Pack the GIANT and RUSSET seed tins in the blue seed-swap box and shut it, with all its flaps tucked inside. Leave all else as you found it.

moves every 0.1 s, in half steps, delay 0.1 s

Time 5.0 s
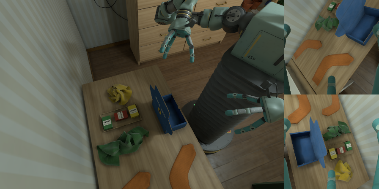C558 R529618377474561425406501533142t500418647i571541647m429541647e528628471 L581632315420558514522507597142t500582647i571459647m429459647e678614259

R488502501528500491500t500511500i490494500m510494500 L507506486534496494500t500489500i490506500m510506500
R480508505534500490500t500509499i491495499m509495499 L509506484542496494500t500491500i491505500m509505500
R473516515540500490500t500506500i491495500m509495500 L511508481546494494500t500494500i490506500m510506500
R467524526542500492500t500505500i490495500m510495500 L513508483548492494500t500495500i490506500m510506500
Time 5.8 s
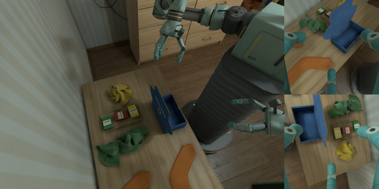C558 R520625383481586452406498533098t500439647i548527647m452527647e525617467 L584635310423554534515464592098t500562647i548472647m452472647e689624260

R444570577515496487500t500508500i496498500m504498500 L511508489548490494500t500492500i490506500m510506500
R448578569505496484500t500508500i497498500m503498500 L509506489548490494500t500492500i490506500m510506500
R451582553491500478500t500504500i499500500m501500500 L509506489548490492500t500491500i489506500m511506500
R456578536481504475500t500504499i489494498m511494498 L507506490548490492500t500490500i489506500m511506500
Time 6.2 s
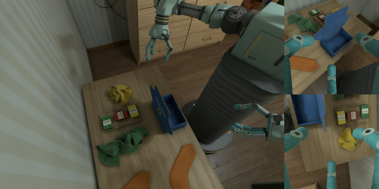C558 R511637396488592462405500530082t500449647i542524647m458524647e531616479 L585637309423547544508439579073t500551647i536479647m464479647e695629262

R461568520473510473500t500503500i499499500m501499500 L507508490548490492500t500488500i489506500m511506500
R464556510471512475500t500507500i492495499m508495499 L507508490548490494500t500488500i494504500m506504500
R466546504469516478500t500502501i504502501m496502501 L507506490548490494500t500487500i495503500m505503500
R466540500469518480500t500501500i503502500 L507506490548490494500t500487500i496502500m504502500
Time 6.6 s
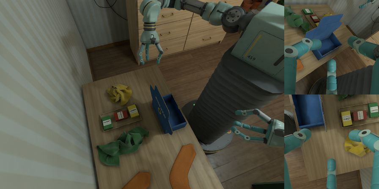C558 R504649400500587451407519532071t500454647i537521646m463521646e538612489 L586638307423537551501420559046t500538647i524486647m476486647e698635264

R466538496469520480500 L506506492548490492500t500497499i494503498m506503498
R468538492469520480500m498501500 L506506492548490492500t500490496i485509493m515509493
R467540488469520480500 L504506492548488492500t500496499i496502499m504502499
R467542486469522480500 L504506492548488492500t500489497i491506496m509506496
